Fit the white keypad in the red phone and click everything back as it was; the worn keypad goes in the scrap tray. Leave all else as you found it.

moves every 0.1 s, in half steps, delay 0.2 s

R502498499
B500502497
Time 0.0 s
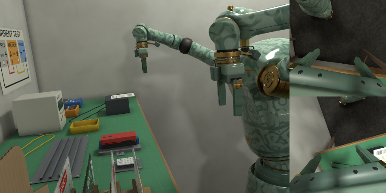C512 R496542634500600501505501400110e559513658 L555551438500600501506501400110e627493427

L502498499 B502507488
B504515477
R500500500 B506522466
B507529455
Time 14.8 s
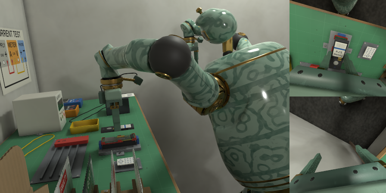C512 R564542653500600501434501425110e626513626 L472565460500600500513500401039e513509400

L431500454e484518498
L417502445e476522500
L410502440498498501500e469524503
L409502438e462528508
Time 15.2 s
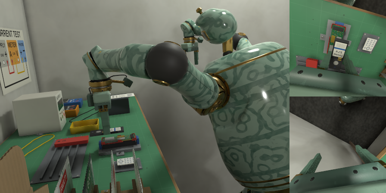C512 R564542653500600501434501425110e626513626 L460565453501600501513500401039e509513400

L412508441e461532511
L428530451e464538507
L447550464e474542501
L471550480
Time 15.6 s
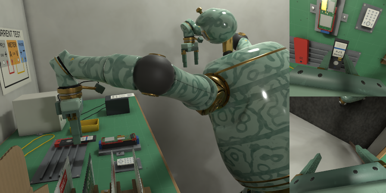C512 R564542653500600501434501425110e626513626 L441567440501600501514500401039e501520402

L490542493
L500526500
L500514500
hold
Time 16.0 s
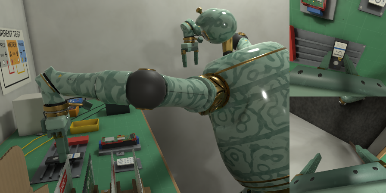C512 R564542653500600501434501425110e626513626 L436577437501600500514500401039e499525402

hold
L502502499500498500515
hold
hold
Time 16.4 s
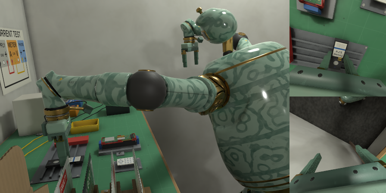C512 R564542653500600501434501425110e626513626 L436578437500600500514500401039e499525402

L500498500
hold
hold
hold
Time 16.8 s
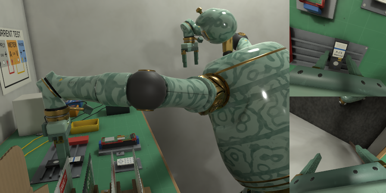C512 R564542653500600501434501425110e626513626 L436578437500600500514500401054e499525402

L502488499
L503474501
L512454508
L528444514e515474500
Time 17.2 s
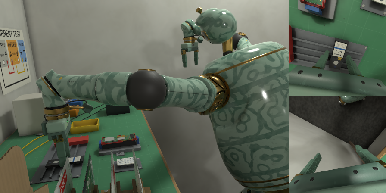C512 R564542653500600501434501425110e626513626 L436576437500600500514500401054e499524402

L554456528500502500500e528468494
L576474543e541466488
L587488549e543468488
L590496550e542472490
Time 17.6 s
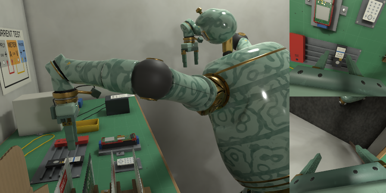C512 R564542653500600501434501425110e626513626 L447567443500600500513500401054e505517400

L591500552502500499500e538476492
L591500552e533478496
L589502552e526480499
L583506549e518484501
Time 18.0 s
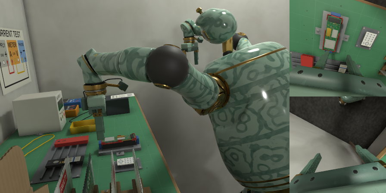C512 R564542653500600501434501425110e625513626 L469566455499600499513500401054e513511399

L558518533502502499500
L534528518
L514526507
L503518503
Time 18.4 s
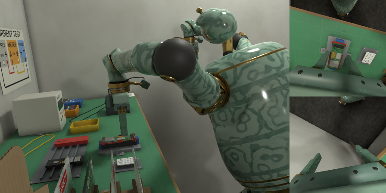C512 R564542653500600501434501425110e625513626 L480571461499600500513500401054e516510399

L500508500
L502504499
hold
hold
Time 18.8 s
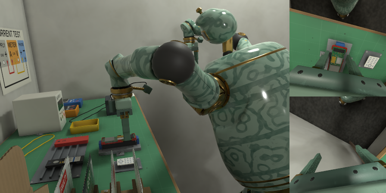C512 R564542653500600501434501425110e626513626 L480573462500600500513500401054e515511398

hold
L500498500500500500481
hold
hold
hold
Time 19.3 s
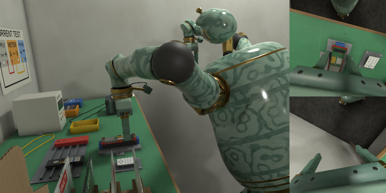C512 R564542653500600501434501425110e626513626 L480573462500600500513500401039e515511398

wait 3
L502494499
L502486499
L500480500
L500478500
L502480499e503496501
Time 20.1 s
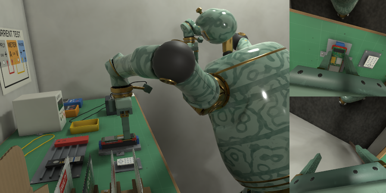C512 R564542653500600501434501425110e626513626 L480571462500600500513500401039e516510399

L502482499
hold
hold
hold
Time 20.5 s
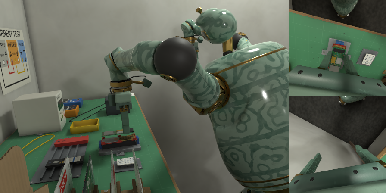C512 R564542653500600501434501425110e626513626 L480567462500600500513500401039e516509399

hold
L488498497
L473498494
L448498492
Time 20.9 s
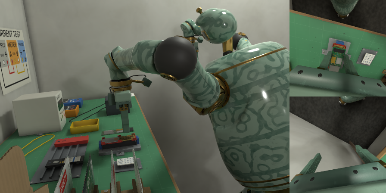C512 R564542653500600501434501425110e626513626 L478567461500600500513500401039e516509399

L426498491
L410498490e445522518
L400496487e439528521
L396498487e437530526
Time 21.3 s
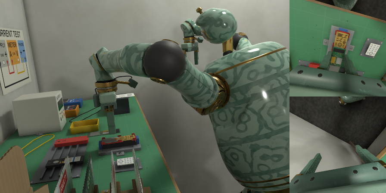C512 R564542653500600501434501425110e626513626 L464566460501600500513500401039e507511402

L401504489e441530529
L422528491e450542520
L448550492e464550507
L474550496499500503500e478542501
